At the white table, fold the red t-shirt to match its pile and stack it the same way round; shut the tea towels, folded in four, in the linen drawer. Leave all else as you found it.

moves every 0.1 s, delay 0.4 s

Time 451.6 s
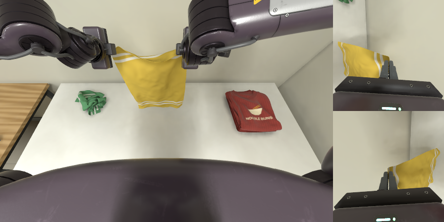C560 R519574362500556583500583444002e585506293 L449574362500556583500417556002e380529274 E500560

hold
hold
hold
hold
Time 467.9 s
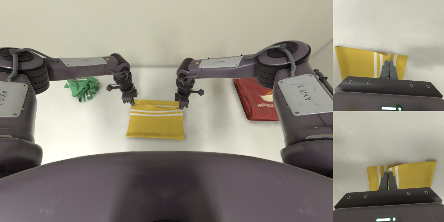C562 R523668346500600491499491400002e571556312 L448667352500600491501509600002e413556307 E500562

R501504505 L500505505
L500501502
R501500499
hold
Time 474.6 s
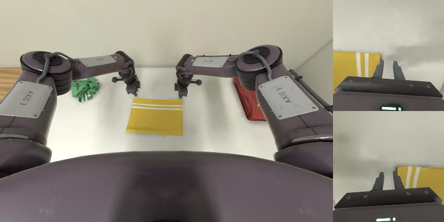C562 R523670371500599511507511401025e561558313 L450670375500599511507489599026e423560310 E500562

R502492493499484499504e503497500 L521488472497516502503
R501492494499484499500e501498500 L523489472497516501500
R501494494499484499500 L525492472498517501500
R501496495500484499500 L525496472499517501500
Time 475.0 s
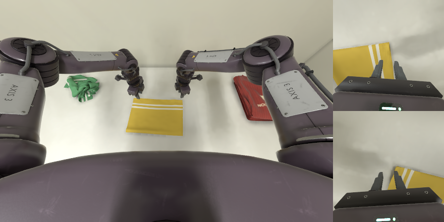C562 R524665369500600509530509405030e563554313 L459663364500600507531493595031e420552310 E500562

R501498495500484499500e500502500 L526499472499516500500
R500498495499484499500e498504501 L526500473499515500500
R500499495499484499503e498504500 L527501473499516500503
R500499495500484499500 L526501472499516500500
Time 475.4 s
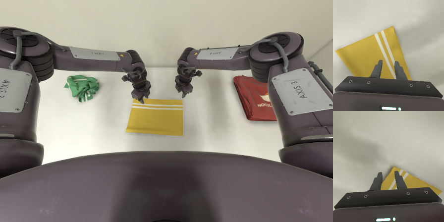C562 R524662367499600507552507415034e566551313 L469659352500600504554497584034e421547310 E500562

R500500495499484499500 L526500472499516501504
R499499495499484499500e496502500 L527500472499516501500
R499499495500484499500e498504501 L527500472499516500505
R500500495500484499500e498502500 L526501473499515500500
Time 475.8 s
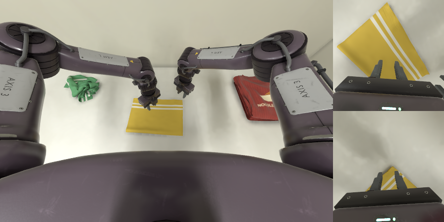C562 R524661365499600506572505431034e566551313 L480659341500600503573498568034e426546311 E500562

R500500495499484499500e495501501 L527501473500516500500
R499500495499484499503e497503499 L528502474500516500500
R499501495500484499500e498506501 L529503476499516500500
R500504494499484499500 L531507481499516500503
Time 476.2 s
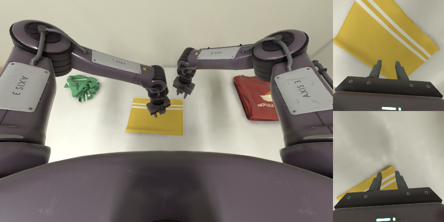C562 R524661364499600505587503451037e567551313 L492659329500600501587500548039e434546313 E500562

R499505494498485500504 L532510486500515500500
R499504495498487500500 L528510490500513500500e532506496
R499504495499489500500e496506500 L523508493500511500500e526505497
R499503496499492500500e498509500 L517506494500508500500e517507496
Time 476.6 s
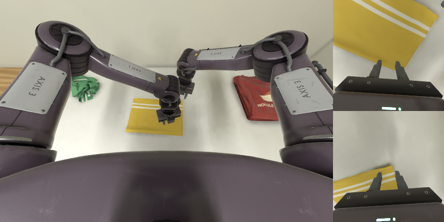C562 R523662362500600504596501474037e567551313 L504660318500600500597500526039e445547314 E500562

R499502496499494500500e498508500 L512504495500506499500e509509498
R499500498 L506501498e502505499
Le501503500
hold
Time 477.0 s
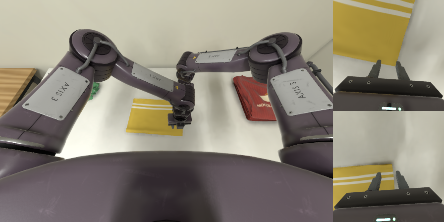C562 R523665360499600501600501494041e565552313 L517665313499600500600501505042e458550312 E500562

hold
hold
hold
R499499499
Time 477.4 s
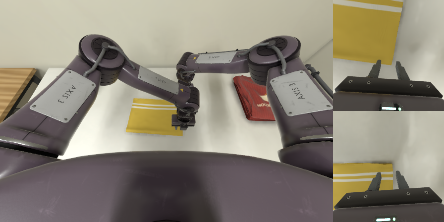C562 R523666360499600500600501499041e565553313 L520666312500600500600500500042e461552312 E500562

L498499500
hold
hold
hold
R499501498 L499502498
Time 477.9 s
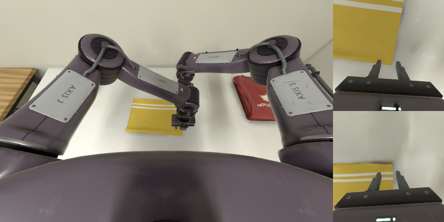C562 R523665360499600500600501499041e565553313 L520666312500600500600500500042e461552312 E500562

R499503498500500500497 L499504498500501501497
R500506498500501501500 L500506497
R500508498 L500508496500501501500e502514499
R501510497500501501500 L500510495501502501500e501519498
R501512497500502501500 L500512494500502502500e500519497
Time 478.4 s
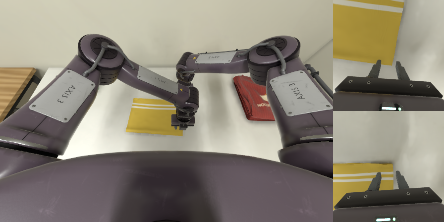C562 R523666359499600500600501499041e565554313 L520667312500600500600500500042e460552312 E500562

R500512497501502502495 L500513495500501501495e502522496
R500513496 L500513496500501501500e499522496
R500510499 L499511498e499518496
R499509499 L499510498e499514497
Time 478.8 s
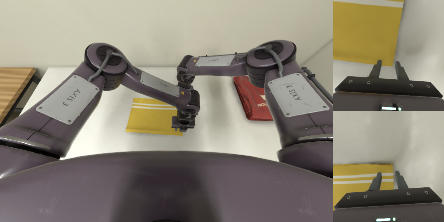C562 R523670359498600500600502498038e565556313 L520671311498600500600502497039e461557311 E500562

R499507499 L498507499e498510498
R499505498 L499504499e498509498
L499502499
hold
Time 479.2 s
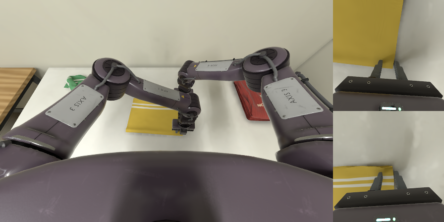C562 R523676359496600501600504496033e565560312 L520677310496600500600504496034e461566310 E500562

hold
R500500499500500500497 L499502499500500500496
hold
hold
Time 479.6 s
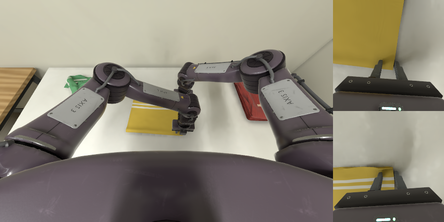C562 R523677359496600501600504496033e564562313 L520678310496600500600504496034e461569309 E500562

hold
hold
hold
hold
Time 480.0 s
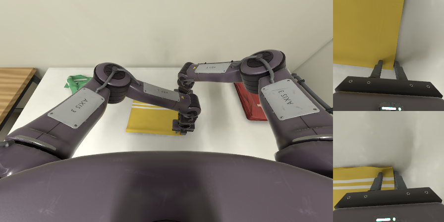C562 R523677359496600501600504496033e564562313 L520678310496600500600504496034e461569309 E500562

hold
hold
hold
hold
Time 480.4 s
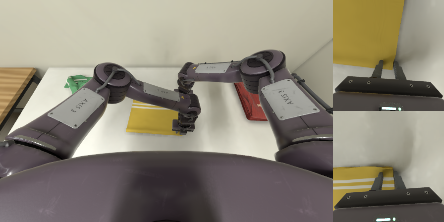C562 R523677359496600501600504496030e565562313 L520678310496600500600505496030e461569309 E500562

hold
R500500499500500500497
R500500499500500500490
R500499499500500500497
hold
R500500499500500499490
R499500499500500499507
R499500499
hold
L499502499500500499496
R499500499500500500497 L498502499
